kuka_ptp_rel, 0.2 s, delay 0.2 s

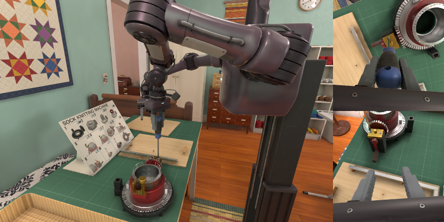R joints 81 58 -100 81 -57 46 19, 493 -218 223, -13 76 -64, 99 17 0, 44. L joints 108 13 -108 108 -71 11 151, 395 -7 269, 1 -1 -100, 56 83 0, 33. Torso joints 905. Base. Camera 284 657 560, 11 -94 -32, -99 -11 0

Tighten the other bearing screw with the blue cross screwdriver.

R: PTP_REL {A1 -0.02, A2 -0.11, A3 -0.04, A4 -0.15, A5 0.01, A6 0.04, A7 -0.03}
L: PTP_REL {A1 -0.04, A2 0.00, A3 -0.05, A4 -0.09, A5 0.04, A6 -0.01, A7 -0.09}
L: GRIP(0.0)
